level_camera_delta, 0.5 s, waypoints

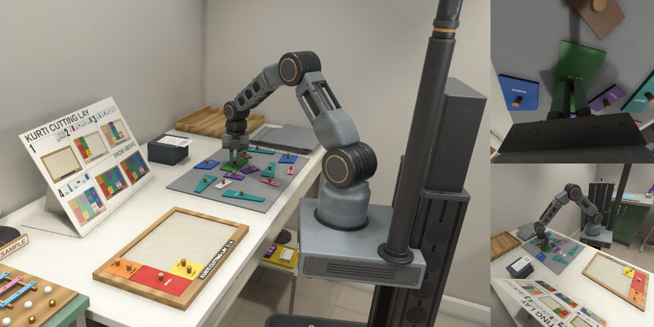R -7 621 1496, 0 100 0, 100 0 3, 11. Base. Camera 651, 2 39 92, 100 -5 0

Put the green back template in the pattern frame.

R499475496500501500489
